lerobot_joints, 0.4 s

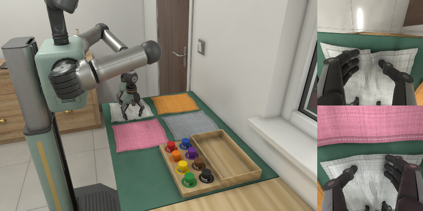R joints 101 -10 -112 104 -64 6 23, 348 108 18, -2 0 -100, -100 0 2, 65, tips 0 -41 145, 23 44 146, 0 42 146, -23 42 146. L joints 107 63 -126 136 -71 -9 -22, 344 295 17, -1 1 -100, 100 -1 -1, 46, tips 0 29 144, 23 -34 146, 0 -35 146, -23 -36 146. Torso joints 678. Base. Camera 173 -1131 721, 23 86 -46, 96 -27 -2
{"right_j1.pos": 101.3, "right_j2.pos": -9.9, "right_j3.pos": -111.9, "right_j4.pos": 103.7, "right_j5.pos": -63.6, "right_j6.pos": 6.2, "right_j7.pos": 22.6, "right_grip.pos": 51, "right_thumb_x.pos": 0.0, "right_thumb_y.pos": -40.6, "right_thumb_z.pos": 144.6, "right_index_x.pos": 23.0, "right_index_y.pos": 43.7, "right_index_z.pos": 146.1, "right_middle_x.pos": 0.0, "right_middle_y.pos": 42.0, "right_middle_z.pos": 146.2, "right_ring_x.pos": -23.0, "right_ring_y.pos": 41.9, "right_ring_z.pos": 146.3, "left_j1.pos": 107.3, "left_j2.pos": 63.0, "left_j3.pos": -126.3, "left_j4.pos": 135.8, "left_j5.pos": -70.7, "left_j6.pos": -8.7, "left_j7.pos": -22.0, "left_grip.pos": 37, "left_thumb_x.pos": 0.0, "left_thumb_y.pos": 29.2, "left_thumb_z.pos": 143.6, "left_index_x.pos": 23.0, "left_index_y.pos": -33.9, "left_index_z.pos": 146.2, "left_middle_x.pos": 0.0, "left_middle_y.pos": -35.0, "left_middle_z.pos": 146.0, "left_ring_x.pos": -23.0, "left_ring_y.pos": -35.5, "left_ring_z.pos": 145.9, "t1.pos": 678.0, "forward.pos": 0.0, "left.pos": 0.0, "turn_left.pos": 0.0}

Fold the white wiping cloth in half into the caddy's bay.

{"right_j1.pos": 101.0, "right_j2.pos": -9.8, "right_j3.pos": -112.2, "right_j4.pos": 103.1, "right_j5.pos": -63.4, "right_j6.pos": 6.4, "right_j7.pos": 22.0, "right_grip.pos": 52, "right_thumb_x.pos": 0.0, "right_thumb_y.pos": -43.6, "right_thumb_z.pos": 144.6, "right_index_x.pos": 23.0, "right_index_y.pos": 39.7, "right_index_z.pos": 146.1, "right_middle_x.pos": 0.0, "right_middle_y.pos": 40.0, "right_middle_z.pos": 146.2, "right_ring_x.pos": -23.0, "right_ring_y.pos": 39.9, "right_ring_z.pos": 146.3, "left_j1.pos": 107.0, "left_j2.pos": 63.0, "left_j3.pos": -126.4, "left_j4.pos": 135.6, "left_j5.pos": -70.3, "left_j6.pos": -9.3, "left_j7.pos": -22.1, "left_grip.pos": 46, "left_thumb_x.pos": 0.0, "left_thumb_y.pos": 40.5, "left_thumb_z.pos": 144.8, "left_index_x.pos": 23.0, "left_index_y.pos": -38.6, "left_index_z.pos": 146.3, "left_middle_x.pos": 0.0, "left_middle_y.pos": -38.7, "left_middle_z.pos": 146.2, "left_ring_x.pos": -23.0, "left_ring_y.pos": -38.6, "left_ring_z.pos": 146.0, "t1.pos": 677.6, "forward.pos": 0.0, "left.pos": -0.1, "turn_left.pos": 0.0}
